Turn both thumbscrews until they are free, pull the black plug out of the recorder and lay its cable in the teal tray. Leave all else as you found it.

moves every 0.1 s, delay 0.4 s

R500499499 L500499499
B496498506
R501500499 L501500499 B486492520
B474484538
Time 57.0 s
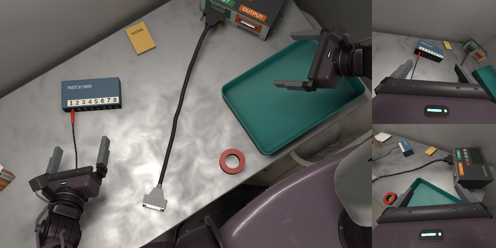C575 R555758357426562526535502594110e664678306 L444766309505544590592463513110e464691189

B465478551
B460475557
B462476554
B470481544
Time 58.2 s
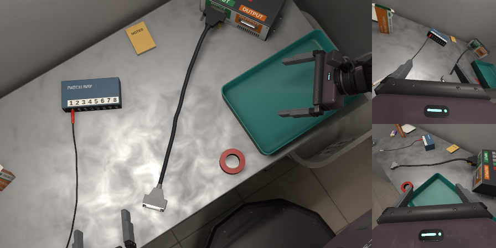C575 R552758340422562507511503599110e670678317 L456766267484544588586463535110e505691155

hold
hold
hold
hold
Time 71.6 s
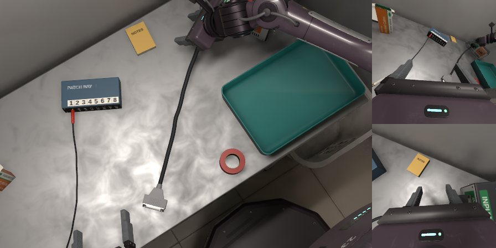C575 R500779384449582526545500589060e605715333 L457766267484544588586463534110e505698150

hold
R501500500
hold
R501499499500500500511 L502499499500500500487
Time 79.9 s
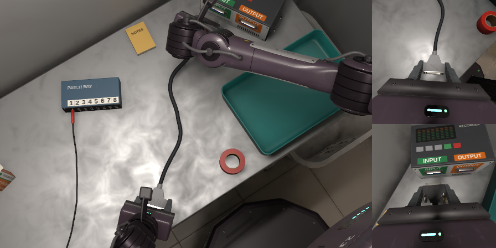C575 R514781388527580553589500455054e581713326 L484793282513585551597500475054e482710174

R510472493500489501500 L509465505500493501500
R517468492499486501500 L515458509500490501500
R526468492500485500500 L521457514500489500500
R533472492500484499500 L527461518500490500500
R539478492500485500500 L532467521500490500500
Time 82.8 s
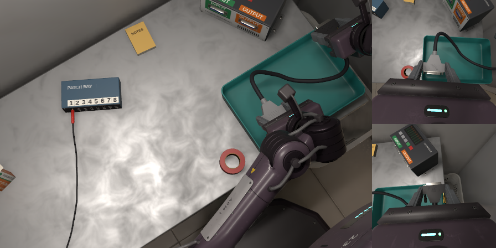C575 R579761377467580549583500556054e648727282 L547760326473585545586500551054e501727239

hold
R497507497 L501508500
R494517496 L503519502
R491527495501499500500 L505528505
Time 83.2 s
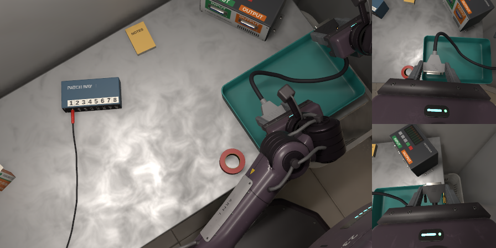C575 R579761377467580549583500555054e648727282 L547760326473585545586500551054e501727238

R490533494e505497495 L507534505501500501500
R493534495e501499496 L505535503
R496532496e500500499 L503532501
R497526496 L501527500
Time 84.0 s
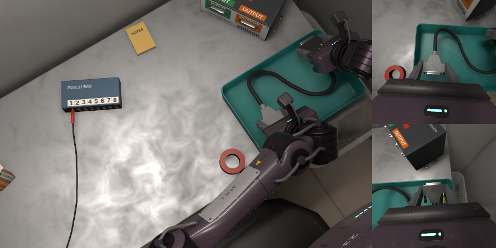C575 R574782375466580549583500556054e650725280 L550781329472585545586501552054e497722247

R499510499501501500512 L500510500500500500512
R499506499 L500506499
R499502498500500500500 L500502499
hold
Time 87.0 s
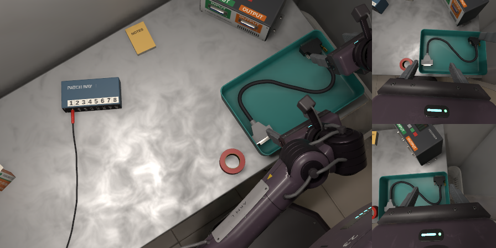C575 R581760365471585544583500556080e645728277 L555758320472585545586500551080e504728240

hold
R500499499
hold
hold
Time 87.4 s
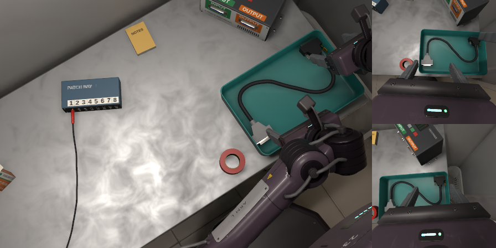C575 R580760364471585544583500556080e645728277 L555758321472585545586501551080e504728240

hold
hold
hold
hold
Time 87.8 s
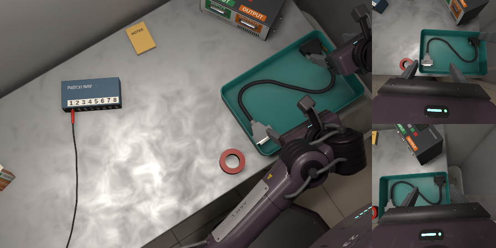C575 R580760364471585544583500556080e645728277 L555758321472585545586500551080e504728240

done
